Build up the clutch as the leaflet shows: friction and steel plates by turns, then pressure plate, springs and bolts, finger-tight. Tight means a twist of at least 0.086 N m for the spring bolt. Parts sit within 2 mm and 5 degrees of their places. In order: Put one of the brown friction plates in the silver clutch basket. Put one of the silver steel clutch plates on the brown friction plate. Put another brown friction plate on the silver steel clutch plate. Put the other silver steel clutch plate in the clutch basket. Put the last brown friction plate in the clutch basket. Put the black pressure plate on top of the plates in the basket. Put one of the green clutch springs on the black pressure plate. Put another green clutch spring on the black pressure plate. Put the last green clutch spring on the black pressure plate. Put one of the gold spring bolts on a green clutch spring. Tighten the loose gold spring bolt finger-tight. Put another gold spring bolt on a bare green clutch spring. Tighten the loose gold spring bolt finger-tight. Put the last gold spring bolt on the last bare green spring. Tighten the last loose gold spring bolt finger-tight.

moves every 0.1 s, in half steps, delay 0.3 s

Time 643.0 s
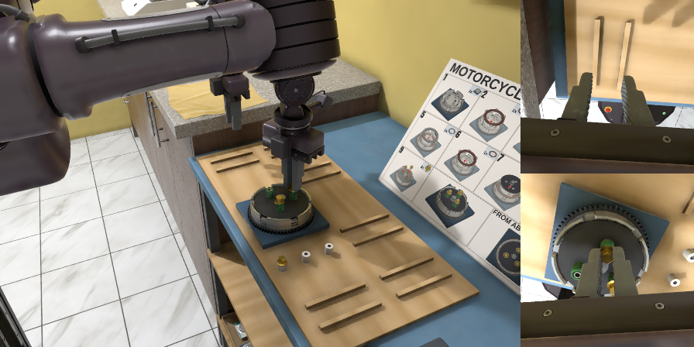C534 R513627425500600500568500427011e506531356 L481619479500600500541500409030e417519501

R499500497502500501510
R499500497500500500509
hold
hold
hold
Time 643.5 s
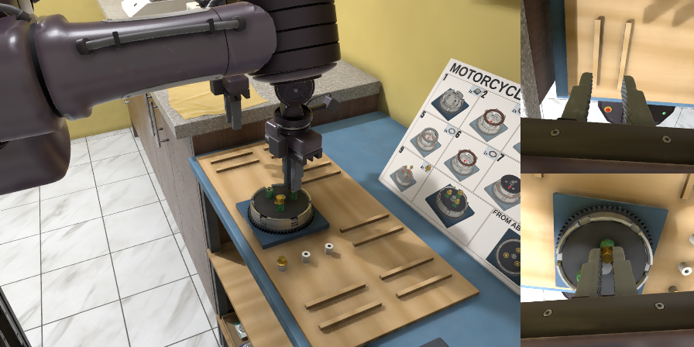C534 R513627425500600500560500420011e507531356 L481619479500600500541500409030e417519501

hold
R499498497502474501500
R499498497502428501500
R499498497500396500500e493470514
R497498497501386498500
R499498497501386498500
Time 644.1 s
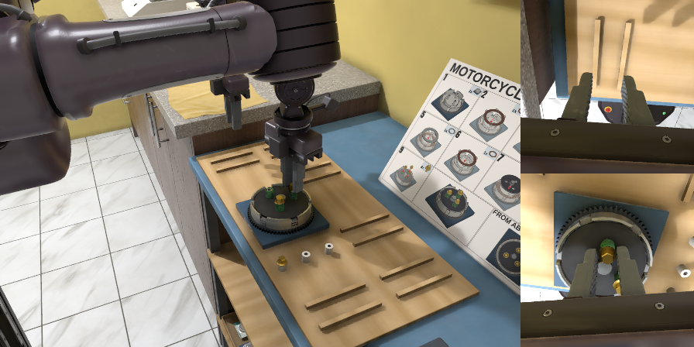C534 R513627425500600500567500426020e507531356 L481619479500600500541500409030e417519501

R499500497498386499500e489472517
R499498497498388499500
R499498497500388500500e484466520
R499498497500388500500
R499498497500386500500e492488510
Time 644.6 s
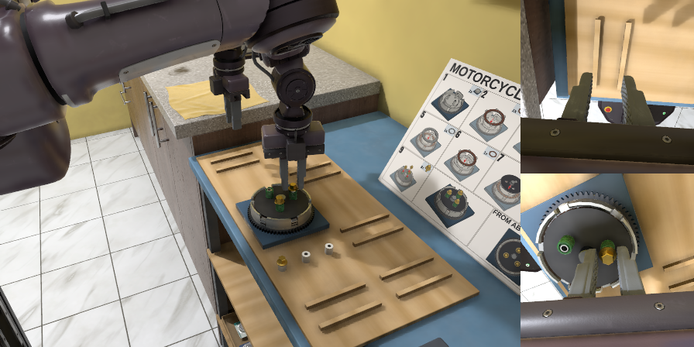C534 R513627425500600500598500521020e505522359 L481619479500600500541500409030e417518501

R499498496500386500500e501506503
R499498496500388500500e499502502
R499498497500388500500e499502504
R499498497500386500500e498502506
R499498497500386500500e499502504
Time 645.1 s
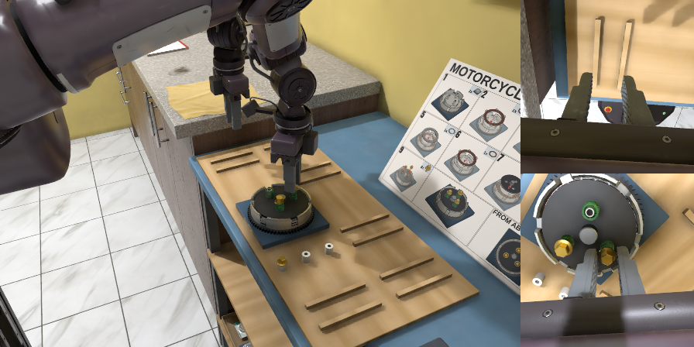C534 R513627426500600500526500596020e502517362 L481619479500600499541499409030e417518501

R499500497500386500500e499504502
R499498497500386500500e502508501
R499498497500388500500e499502502
R499498497500388500500e499502504
R499498497500386500500e499502504
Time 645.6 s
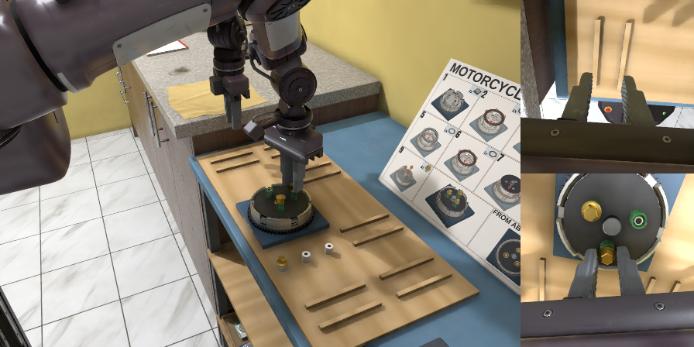C534 R513627425500600500435500576020e502516362 L481619479500600500541500409030e417519501

R499498497500386500500e499502504
R499500497500386500500e499504504
R499500497500388500500e501508503
R499498497500386500500e498500506
R499498497500412500500
